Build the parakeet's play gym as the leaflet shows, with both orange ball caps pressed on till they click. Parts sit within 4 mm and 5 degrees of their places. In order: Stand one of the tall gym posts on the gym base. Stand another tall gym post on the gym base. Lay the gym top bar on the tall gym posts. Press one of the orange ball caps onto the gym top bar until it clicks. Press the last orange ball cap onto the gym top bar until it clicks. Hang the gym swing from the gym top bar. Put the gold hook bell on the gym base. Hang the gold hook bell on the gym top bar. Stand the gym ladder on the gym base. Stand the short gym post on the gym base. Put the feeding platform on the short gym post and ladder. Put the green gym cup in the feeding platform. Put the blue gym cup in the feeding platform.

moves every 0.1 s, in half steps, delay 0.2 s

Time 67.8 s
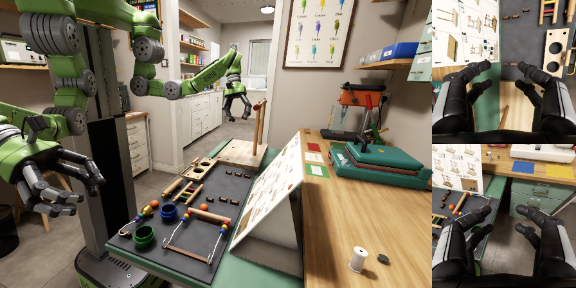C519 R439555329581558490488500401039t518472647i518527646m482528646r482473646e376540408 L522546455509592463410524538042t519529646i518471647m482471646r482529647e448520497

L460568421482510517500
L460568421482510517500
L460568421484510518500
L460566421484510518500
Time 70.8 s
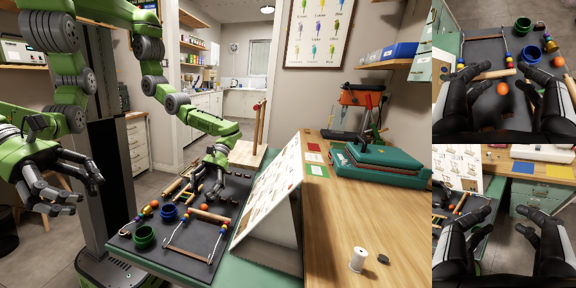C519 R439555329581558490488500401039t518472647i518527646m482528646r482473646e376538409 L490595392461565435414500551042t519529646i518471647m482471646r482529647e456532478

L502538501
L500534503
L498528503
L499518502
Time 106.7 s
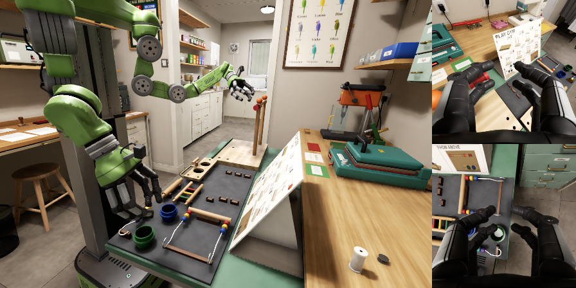C519 R464575349544590498473511404026t518479646i518521646m482521646r482479646e385534406 L534525490535545418410491457032t519524647i518476647m482476647r482524646e445525516

R518544595503510535500 L441552412479538494500
R517542593504510534500 L441556412479538494500
R517538586504510534500 L441556412479538494500
R517534576504508531500 L441558412479538494500
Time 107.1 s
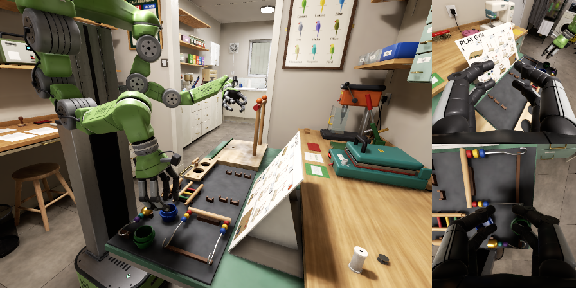C519 R468585368519598498463505407027t518479647i518521646m482521646r482479646e390532408 L522535472514532406402491483030t519523647i518477647m482477647r482523646e440531512

R515524557503506522500 L440556414479536494500
R509516537503504515500 L439556415478536496500
R501506518501502508500 L433554416478536496500
L431552416477536497500
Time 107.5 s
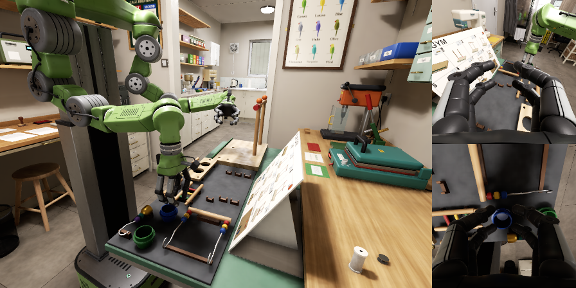C519 R471591381500600500458500409027t518479647i518521646m482521646r482479646e398529409 L507548452487516402401494513030t519523647i518477647m482477647r482523646e438536508

R497500500 L431546422478534499500
L432540430481530498500
L445530447487524500500
L463518466492516501500
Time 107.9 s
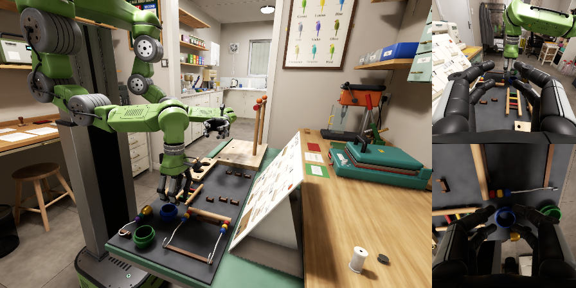C519 R471591381500600499458499409027t518479647i518521646m482521646r482479646e399529409 L495556438467504406406498533030t519523647i518477647m482477647r482523646e440539504

L481508483494508501500
hold
hold
hold
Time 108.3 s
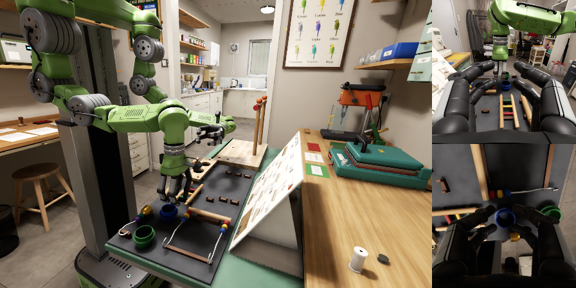C519 R471591381500600499458499409027t518479647i518521646m482521646r482479646e399529409 L490559433460499408408499540030t519523647i518477647m482477647r482523646e441540503

hold
hold
R498500499e501508498 Le503498500
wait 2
R498498499
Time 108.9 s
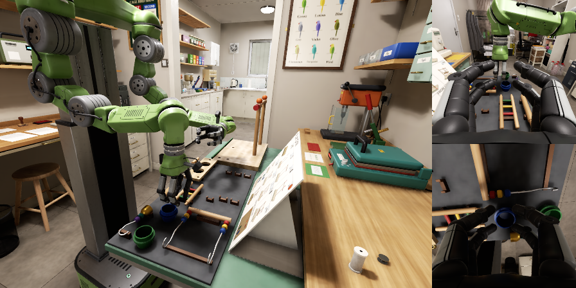C519 R471591381500600499458499409027t518479647i518521646m482521646r482479646e399530409 L490559434460499408408499540030t519523647i518477647m482477647r482523646e441540502

hold
B501500501
B508501506
B520504514
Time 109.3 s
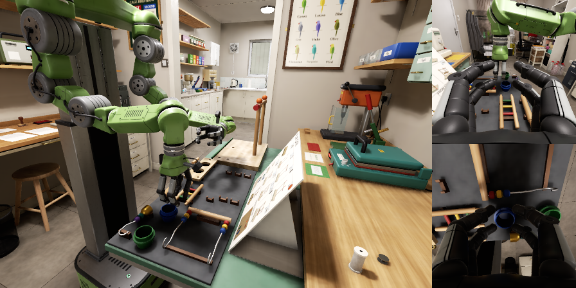C519 R471591381500600499458499409027t518479647i518521646m482521646r482479646e399530408 L490559434460499408408499540030t519523647i518477647m482477647r482523646e441540503

B531506521
B533506523
B526505519
B513503510
